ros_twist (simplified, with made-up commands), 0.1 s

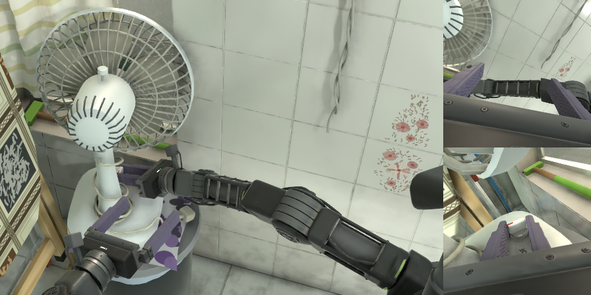R 843 72 473, 84 42 -35, 38 -91 -19, 31. L 486 192 788, 41 -91 -7, -88 -41 25, 110. Camera -283 593 1928, 54 -40 -74, -58 -81 2

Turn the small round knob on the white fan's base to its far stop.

right_twist: {linear: {x: -0.001, y: -0.003, z: -0.010}, angular: {x: -0.02, y: 0.10, z: -0.44}}
right_gripper: {position: 0.021}
left_twist: {linear: {x: 0.000, y: 0.000, z: 0.000}, angular: {x: 0.00, y: 0.00, z: 0.00}}
left_gripper: {position: 0.110}
